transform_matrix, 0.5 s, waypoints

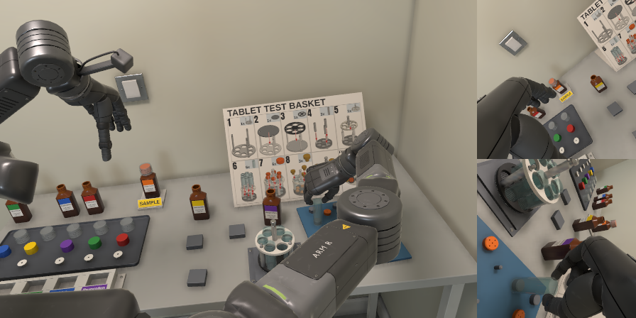R 608 -418 88, 43 6 -90, -13 99 0, 11, tips 15 28 124, 16 65 125, 6 43 71, -10 40 62, -21 39 56. L 438 -12 407, 0 0 -100, -100 0 0, 96, tips 15 12 123, 21 -106 124, 4 -106 125, -13 -107 122, -28 -104 102. Base. Camera -198 -300 721, 85 8 -51, 2 -99 -11
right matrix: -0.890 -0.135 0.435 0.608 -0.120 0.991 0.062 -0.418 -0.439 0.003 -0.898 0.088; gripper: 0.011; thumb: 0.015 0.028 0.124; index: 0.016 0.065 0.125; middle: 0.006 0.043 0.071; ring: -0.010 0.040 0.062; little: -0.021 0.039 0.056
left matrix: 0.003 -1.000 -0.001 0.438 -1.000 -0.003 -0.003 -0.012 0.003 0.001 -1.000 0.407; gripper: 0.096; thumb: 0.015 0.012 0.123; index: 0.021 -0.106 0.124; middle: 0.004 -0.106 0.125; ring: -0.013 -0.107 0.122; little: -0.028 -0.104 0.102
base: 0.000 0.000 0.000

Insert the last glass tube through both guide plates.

right matrix: -0.890 -0.135 0.435 0.595 -0.120 0.991 0.062 -0.409 -0.439 0.003 -0.898 0.159; gripper: 0.000; thumb: 0.016 0.034 0.123; index: 0.016 0.060 0.124; middle: 0.006 0.043 0.069; ring: -0.010 0.041 0.061; little: -0.021 0.040 0.055
left matrix: 0.002 -1.000 -0.002 0.438 -1.000 -0.002 0.000 -0.013 0.000 0.002 -1.000 0.407
